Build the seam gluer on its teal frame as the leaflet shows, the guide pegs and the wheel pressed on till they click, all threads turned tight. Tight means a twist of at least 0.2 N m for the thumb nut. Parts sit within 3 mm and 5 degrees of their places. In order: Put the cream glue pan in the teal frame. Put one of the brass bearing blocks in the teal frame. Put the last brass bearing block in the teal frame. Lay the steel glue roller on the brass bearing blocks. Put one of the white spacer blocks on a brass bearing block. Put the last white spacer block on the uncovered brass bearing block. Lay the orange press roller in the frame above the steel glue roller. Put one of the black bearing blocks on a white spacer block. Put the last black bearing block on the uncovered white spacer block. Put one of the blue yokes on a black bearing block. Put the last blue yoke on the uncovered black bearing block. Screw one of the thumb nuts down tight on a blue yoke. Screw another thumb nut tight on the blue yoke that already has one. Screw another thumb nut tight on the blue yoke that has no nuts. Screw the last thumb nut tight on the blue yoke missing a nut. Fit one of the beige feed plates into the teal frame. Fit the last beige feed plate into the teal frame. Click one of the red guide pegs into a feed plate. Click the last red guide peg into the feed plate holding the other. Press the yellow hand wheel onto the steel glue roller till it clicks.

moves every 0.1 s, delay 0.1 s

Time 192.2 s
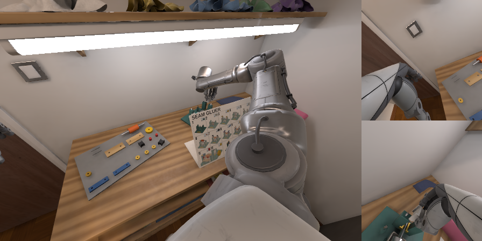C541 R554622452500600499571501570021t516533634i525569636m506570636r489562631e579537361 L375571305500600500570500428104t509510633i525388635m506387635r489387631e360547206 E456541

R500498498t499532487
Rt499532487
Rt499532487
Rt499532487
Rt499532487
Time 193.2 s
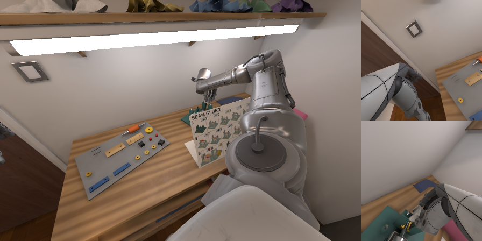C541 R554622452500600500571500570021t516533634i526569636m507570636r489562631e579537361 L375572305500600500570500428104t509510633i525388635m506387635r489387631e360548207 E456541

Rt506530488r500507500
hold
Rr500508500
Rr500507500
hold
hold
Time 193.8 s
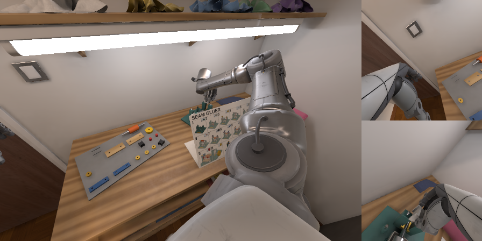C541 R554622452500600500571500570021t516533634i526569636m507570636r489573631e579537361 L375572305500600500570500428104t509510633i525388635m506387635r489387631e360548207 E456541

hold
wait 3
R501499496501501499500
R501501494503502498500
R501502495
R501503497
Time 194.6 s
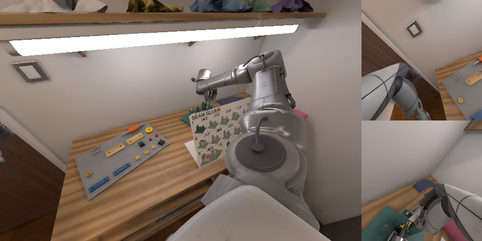C541 R554623451502600502573497569021t516533634i526569636m507570636r489574631e580537361 L375572305500600500570500428104t509510633i525388635m506387635r489387631e360548207 E456541

R500504498
R500504498
R500502499
hold
hold
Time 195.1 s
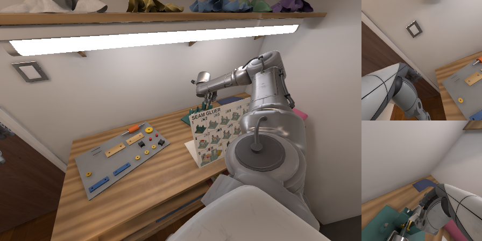C541 R554625451502600502573497569021t516533634i526569636m507570636r489574631e579538361 L375572305500600500570500428104t509510633i525388635m506387635r489387631e360548207 E456541

hold
R500504498
R500511498
R500517499
R500520499
R499521498
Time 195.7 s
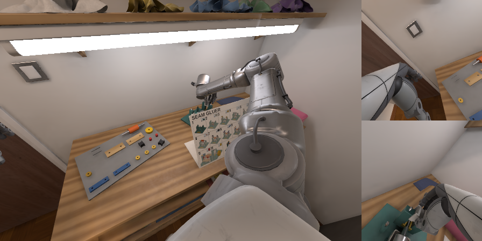C541 R554629451502600502573497569021t516533634i526569636m507570636r489574631e578541362 L375572305500600500570500428104t509510633i525388635m506387635r489387631e360548207 E456541

R500520498
R500515498
R500510498
hold
R500500499
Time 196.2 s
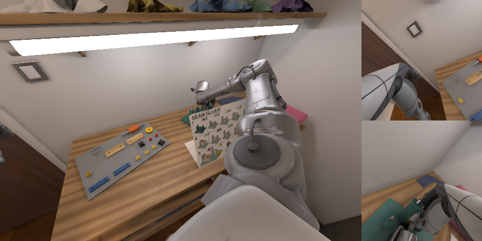C541 R554639451502600502573497569021t516533634i526569636m507570636r489574631e576546363 L375572305500600500570500428104t509510633i525388635m506387635r489387631e360548207 E456541

hold
hold
Rt505523492i498484494m500490496
Rt501508498i499495499m500497499
Rt500499500i500501500m499500500
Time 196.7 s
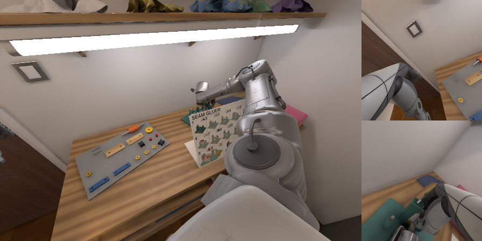C541 R554640451502600502573497569021t516532634i526569635m507570636r489574631e576546363 L375572305500600500570500428104t509510633i525388635m506387635r489387631e360548207 E456541

Rm500501500r500501500
Ri500501500m500501500r500502500
Rt500500499i500501500m500501500r500502500
Rt500498500i500503500m500503500r500504500
Rt499495500i500505500m500505500r500505500
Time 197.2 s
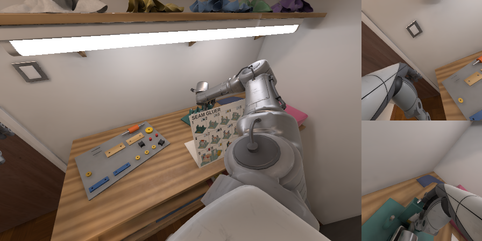C541 R554640451502600502573497569026t515530634i526572636m507572636r489576631e576546363 L375572305500600500570500428104t509510633i525388635m506387635r489387631e360548207 E456541

R500498498i499504500m500503500r500503500
Rt500498500i499501499m500501499r501500500
Rr500498500
Rr500497500
Rr500497500
hold
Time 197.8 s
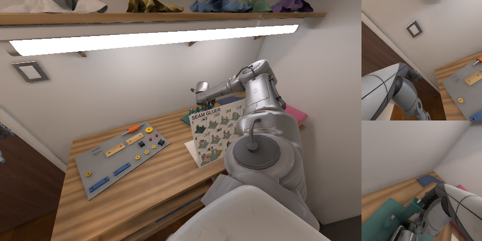C541 R554640451502600502573497569033t515526634i525575635m507575635r489577631e576546363 L375572305500600500570500428104t509510633i525388635m506387635r489387631e360548207 E456541

hold
R500491499r500499500
R499481498
R497467497500499500500e503485498
R494457496500497500500e505479496
R485453494500495500500
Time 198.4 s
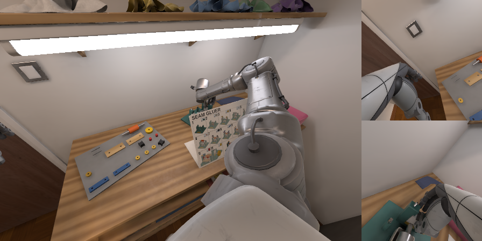C541 R554633450502600503572497569033t515526634i525575635m507575635r489576631e578542362 L375572305500600500570500428104t509510633i525388635m506387635r489387631e360547207 E456541

R476455491499492500500
R464465487499488500500
R456477484499484500500
R450490483500483500500
R449500483500482500500
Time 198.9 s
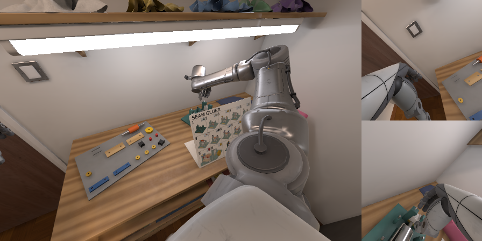C541 R537613445501600502556497583033t515526634i525575635m507576635r489576631e580533360 L375571305500600500570500428104t509510633i525388635m506387635r489387631e360547207 E456541

R448506482499482500500e484503508
R448508482499482501500e481503509
R448508482499483501500
R449508482500483501500
R450508482500482500500
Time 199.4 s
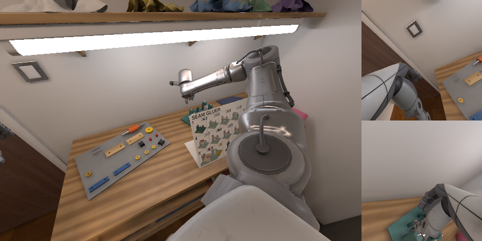C541 R510617436501600502528498596033t515526634i525575635m507576635r489576631e572535364 L375571305500600500570500428104t509510633i525388635m506387635r489387631e360547207 E456541

R449509482500482500500
R449509482499482500500
R449509482499482501500e472508509
R449508482500483501500e471506508
R449508483500483501500
